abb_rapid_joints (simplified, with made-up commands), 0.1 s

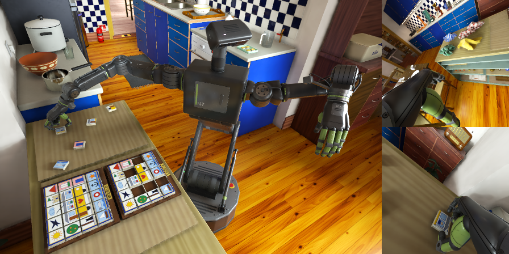R joints 93 101 -104 76 78 -44 23, 338 -733 26, 0 0 -100, 75 -66 0, 32, tips 16 15 109, 15 80 110, 7 43 74, -10 40 66, -21 39 59. L joints 51 109 -14 115 107 -83 19, 325 429 312, 0 0 -100, -100 0 0, 96, tips 15 12 123, 21 -106 124, 4 -106 125, -13 -107 122, -28 -104 102. Torso joints 328. Base. Camera 1016 185 813, -75 -23 -62, -32 95 4
T_ROB_R: MoveAbsJ [93.1,101.0,-104.5,76.0,78.1,-43.7,23.1], v10, fine, tool0;
T_ROB_R: g_MoveTo 32.0;
T_ROB_R: Set_thumb [15.6,14.6,108.7];
T_ROB_R: Set_index [15.3,79.9,109.7];
T_ROB_R: Set_middle [6.7,43.3,73.8];
T_ROB_R: Set_ring [-9.8,40.2,65.8];
T_ROB_R: Set_little [-21.4,39.4,59.1];
T_ROB_L: MoveAbsJ [50.8,108.5,-14.3,114.5,106.5,-82.8,19.0], v10, fine, tool0;
T_ROB_L: g_MoveTo 96.0;
T_ROB_L: Set_thumb [15.0,12.0,123.1];
T_ROB_L: Set_index [21.1,-105.7,124.2];
T_ROB_L: Set_middle [4.0,-106.2,125.3];
T_ROB_L: Set_ring [-12.6,-106.9,121.5];
T_ROB_L: Set_little [-28.2,-104.4,102.2];
Set_torso [327.9];
Set_base [0.0,0.0,0.0];

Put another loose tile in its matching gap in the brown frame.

T_ROB_R: MoveAbsJ [92.5,100.3,-105.3,75.7,78.0,-42.6,24.1], v40, fine, tool0;
T_ROB_R: g_MoveTo 32.2;
T_ROB_R: Set_thumb [16.0,14.4,108.7];
T_ROB_R: Set_index [15.0,79.8,109.6];
T_ROB_R: Set_middle [6.7,43.3,73.9];
T_ROB_R: Set_ring [-9.9,40.3,65.6];
T_ROB_R: Set_little [-21.2,39.5,59.1];
Set_base [-0.1,-0.1,0.0];
